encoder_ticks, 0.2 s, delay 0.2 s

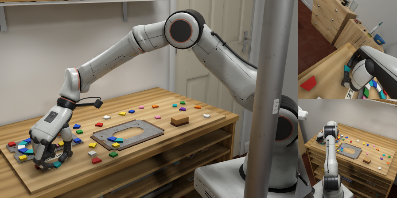R joints -48 42 80 27 65 -117, 394 579 10, 1 1 -100, -53 85 0, 9, tips 24 46 155, 25 90 157, 9 62 105, -14 57 94, -30 56 84. Torso joints 447. Base. Camera -536 608 550, 88 -34 -33, -36 -93 -1
1497,2523,2958,2356,2786,715,9,24,46,155,25,90,157,9,62,105,-14,57,94,-30,56,84,447,0,0,2048

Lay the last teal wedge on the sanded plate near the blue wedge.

1498,2525,2960,2355,2783,715,0,25,51,152,26,83,153,9,62,99,-14,57,89,-29,57,79,447,0,0,2048
